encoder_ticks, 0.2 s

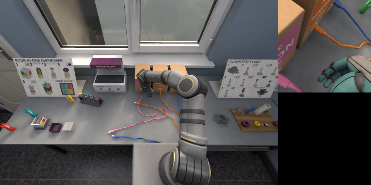R joints 15 61 47 83 -59 65 152, 541 117 79, 17 42 -89, -17 -88 -44, 31, tips 13 18 104, 20 61 105, 5 61 105. Torso joints 588. Base. Head 0 52. Camera 15 159 773, 62 0 -79, 0 -100 0
2219,2739,2586,2988,1373,2791,3781,31,13,18,104,20,61,105,5,61,105,588,0,0,2048,2049,2640

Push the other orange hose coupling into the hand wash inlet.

2221,2726,2589,3003,1364,2794,3755,37,13,13,104,20,67,105,5,66,105,588,0,0,2048,2049,2640
